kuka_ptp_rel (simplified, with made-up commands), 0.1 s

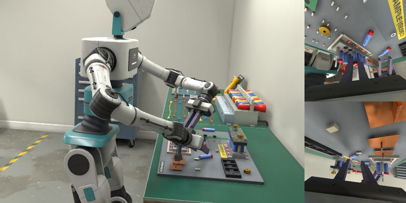R joints 45 64 -75 103 130 -23 105, 482 -141 57, 38 79 -48, -90 44 0, 44. L joints 61 32 -72 85 110 -79 102, 401 20 86, -39 -59 -70, 84 -54 -1, 17. Torso joints 379. Base. Camera 495 -1704 554, -14 97 -19, 99 16 5

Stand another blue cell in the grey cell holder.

L: PTP_REL {A1 -0.32, A2 -0.14, A3 -0.11, A4 -0.36, A5 -0.15, A6 0.16, A7 -0.42}
L: GRIP(0.0)
